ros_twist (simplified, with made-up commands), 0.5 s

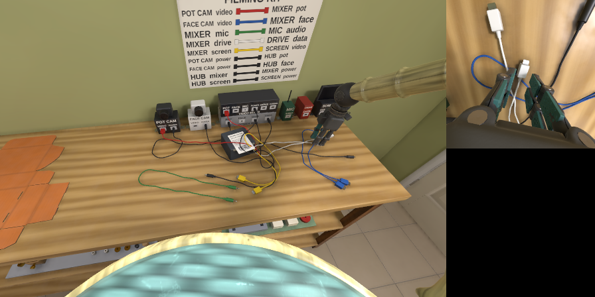R 743 -408 42, 0 8 -100, -100 7 1, 30. Base. Head 3 48. Camera 130 2 637, 67 4 -75, 5 -100 0

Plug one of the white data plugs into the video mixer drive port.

twist: {linear: {x: 0.000, y: 0.001, z: -0.037}, angular: {x: 0.02, y: -0.01, z: 0.00}}
gripper: {position: 0.030}
cmd_vel: {linear: {x: 0.000, y: 0.000}, angular: {z: 0.000}}
head: {pan: 0.00, tilt: 0.00}
